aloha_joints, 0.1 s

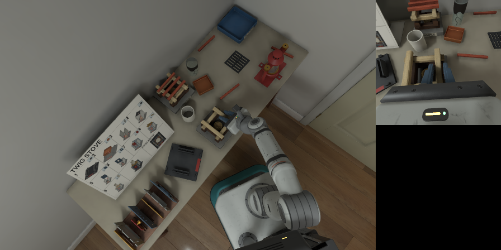R joints 13 -10 141 72 28 82, 469 5 103, 66 30 -69, 42 -91 0, 24. Torso joints 302. Camera 142 218 1340, 28 -4 -96, -42 -90 -9
[0.234, -0.176, 2.466, 1.252, 0.491, 1.432, 0.22, 0.302]

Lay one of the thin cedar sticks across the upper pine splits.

[0.234, -0.194, 2.450, 1.193, 0.502, 1.499, 0.22, 0.302]
